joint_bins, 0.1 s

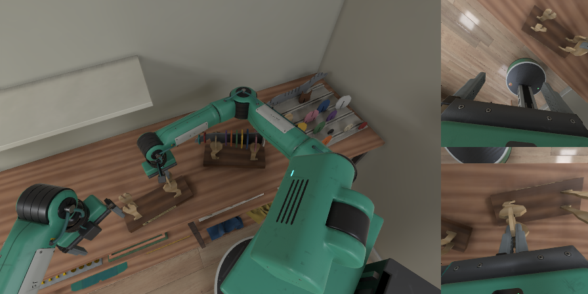R joints 86 19 -84 95 -93 93 -84, 568 -1 182, -1 3 -100, 34 94 2, 5. L joints 118 55 -92 115 -66 102 -118, 477 254 380, -1 0 -100, 0 -100 0, 110. Torso joints 633. Base. Camera 122 159 994, 37 -41 -83, -78 -62 -4

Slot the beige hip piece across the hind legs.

126 128 126 127 126 127 128 0 128 128 128 128 128 128 128 255 128 128 128 128
